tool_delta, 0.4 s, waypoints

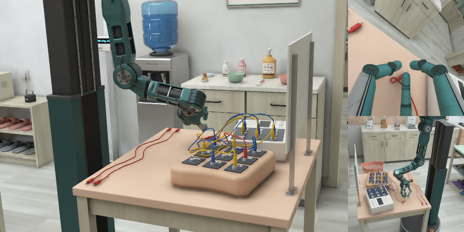R 97 479 1798, 42 52 75, 91 -16 -39, 20, tips 0 -19 152, 16 9 152, -16 9 152. Base. Camera 552, -1 24 97, 100 4 0

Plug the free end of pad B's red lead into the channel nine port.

R487500495484498565501i500500500m500500500 B500500500
